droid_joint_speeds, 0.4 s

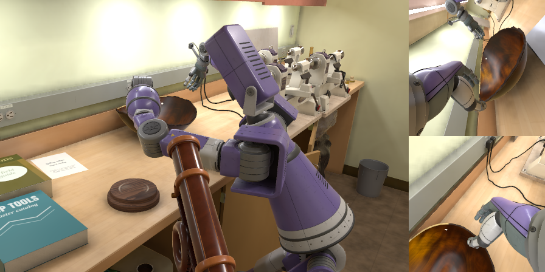R joints -26 120 67 35 91 -82 76, 562 -625 211, 45 38 -81, 0 -91 -42, 50, tips 15 14 124, 21 79 126, 4 79 125, -12 80 122. L joints 118 -2 -64 63 74 -48 -37, 639 -218 199, 58 -26 -77, 2 95 -30, 49, tips 15 -15 125, 21 -79 126, 4 -79 125, -12 -80 122. Torso joints 377. Camera -71 1194 662, 26 -90 -35, -95 -30 7

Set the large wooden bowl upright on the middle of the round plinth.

[-0.11, 0.01, 0.04, -0.08, 0.10, 0.06, -0.08, 0.59, 0.000, 0.016, 0.000, 0.000, -0.013, 0.000, 0.000, -0.012, -0.001, 0.000, -0.012, 0.000, 0.02, -0.02, -0.11, -0.12, 0.11, 0.11, -0.09, 0.59, 0.000, -0.013, 0.000, 0.000, 0.013, 0.000, 0.000, 0.012, 0.000, 0.000, 0.012, 0.000, -0.001]
